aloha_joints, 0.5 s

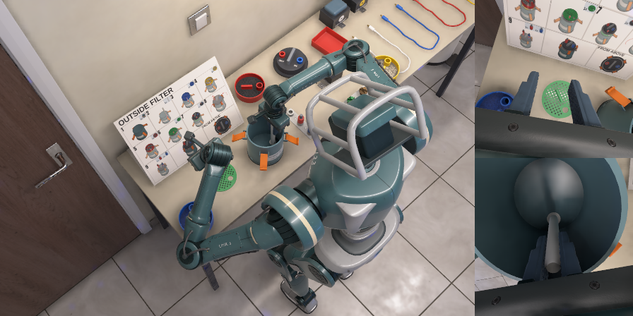R joints 77 25 -91 105 -102 86 -9, 400 -48 111, -1 1 -100, 100 -1 -1, 15. L joints 37 48 -27 134 -136 106 51, 442 242 240, 57 2 -82, 3 -100 -1, 40. Torso joints 430. Base. Camera -219 553 1655, 36 -25 -90, -65 -76 -5
[0.654, 0.836, -0.479, 2.344, -2.379, 1.845, 0.890, 0.37, 1.349, 0.435, -1.590, 1.828, -1.786, 1.508, -0.165, 0.13, 0.430, 0.000, 0.000, 0.000]

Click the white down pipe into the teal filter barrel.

[0.622, 1.184, -0.472, 2.327, -2.023, 1.722, 0.691, 0.26, 1.408, 0.437, -1.542, 1.848, -1.715, 1.567, -0.156, 0.27, 0.428, 0.000, 0.000, 0.000]
